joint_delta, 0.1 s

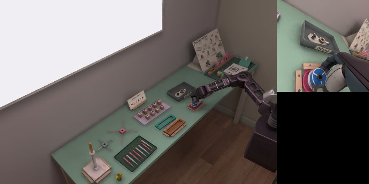R joints 101 42 -118 91 -119 76 -76, 580 -263 43, -2 0 -100, 68 -74 -1, 34, tips 13 15 105, 19 62 106, 5 61 105, -9 36 47, -18 36 43. Torso joints 545. Base. Camera 16 961 1173, 53 -58 -62, -76 -65 -5

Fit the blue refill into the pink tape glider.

R498500500499499498500485t503528492i499485496m500486495r500500500l500500500 B500500500
